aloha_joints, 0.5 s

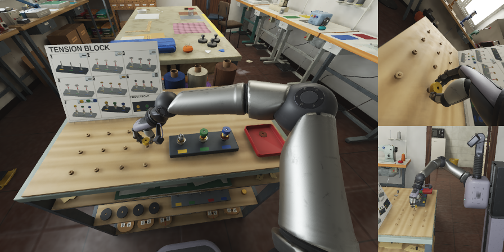R joints 121 21 62 99 -58 -34 -7, 472 107 46, 1 1 -100, 35 94 2, 20, tips 13 22 104, 20 55 105, 5 55 105, -8 34 49. Torso joints 619. Base. Head -7 47. Camera 130 -10 472, 68 -8 -73, -12 -99 0
[2.113, 0.372, 1.076, 1.721, -1.018, -0.594, -0.119, 0.25, 0.013, 0.022, 0.104, 0.020, 0.055, 0.105, 0.005, 0.055, 0.105, -0.008, 0.034, 0.049, 0.619, 0.000, 0.000, 0.000, -0.119, 0.819]

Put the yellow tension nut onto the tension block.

[2.057, 0.615, 1.284, 1.688, -0.807, -0.969, -0.641, 0.07, 0.013, 0.036, 0.101, 0.019, 0.047, 0.103, 0.005, 0.047, 0.102, -0.008, 0.035, 0.047, 0.619, 0.000, 0.000, 0.000, -0.119, 0.819]
